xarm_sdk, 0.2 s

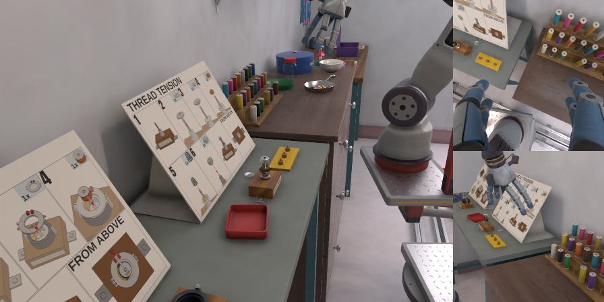R 584 -84 274, 41 9 -91, 17 -98 -2, 126, tips 18 -74 147, 18 74 147, -18 74 147, -18 -74 147. Base. Camera 729 1150 484, 12 -90 -41, -99 -10 -7
arm.set_servo_cartesian([583.6, -83.8, 274.1, -178.9, -24.5, 9.5])
arm.set_gripper_position(850)
arm.move_thumb(18.4, -73.8, 146.7)
arm.move_index(18.4, 73.7, 146.7)
arm.move_middle(-18.4, 73.7, 146.7)
arm.move_ring(-18.4, -73.7, 146.7)
base.move(0.0, 0.0, 0.0)

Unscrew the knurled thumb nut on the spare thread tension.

arm.set_servo_cartesian([592.4, -77.6, 270.0, -177.8, -24.0, 9.0])
arm.set_gripper_position(835)
arm.move_thumb(18.4, -68.8, 146.7)
arm.move_index(18.4, 68.7, 146.7)
arm.move_middle(-18.4, 68.6, 146.7)
arm.move_ring(-18.4, -68.7, 146.7)
base.move(0.0, -0.1, 0.0)
